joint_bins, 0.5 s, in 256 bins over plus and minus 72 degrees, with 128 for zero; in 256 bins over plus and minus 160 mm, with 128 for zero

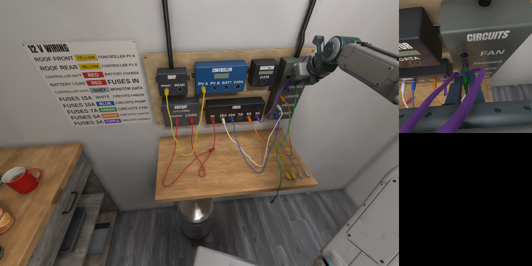R joints 44 42 65 72 -33 48 -6, 753 -30 1229, 60 23 -76, 35 -94 0, 13. Torso joints 560. Base. Head 15 43. Camera 4 171 1577, 71 18 -68, 25 -97 0

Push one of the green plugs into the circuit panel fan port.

128 128 128 128 128 128 128 15 128 128 128 128 128 128
